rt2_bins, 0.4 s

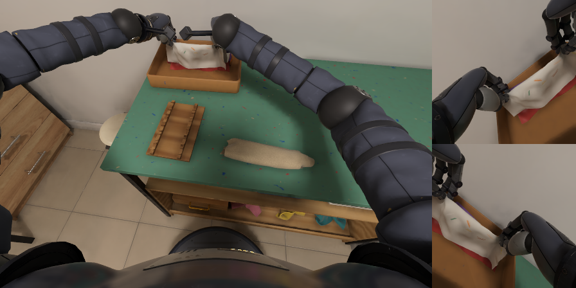R 753 -2 891, 41 3 -91, 91 4 41, 0, tips 14 46 122, 18 57 126, 4 53 125, -12 48 122, -27 50 110. L 770 160 890, 40 -12 -91, -88 23 -41, 0, tips 15 -46 122, 23 -56 126, 5 -52 126, -13 -47 122, -28 -49 109. Base. Head 0 58. Camera 119 0 1262, 53 0 -85, 0 -100 0

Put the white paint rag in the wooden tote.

0 139 126 115 128 128 128 255 128 128 128 128 128 128 128 128 128 128 128 128 128 128 128 140 127 116 128 128 128 255 128 128 128 128 128 128 128 128 128 128 128 128 128 128 128 128 128 128 128 128
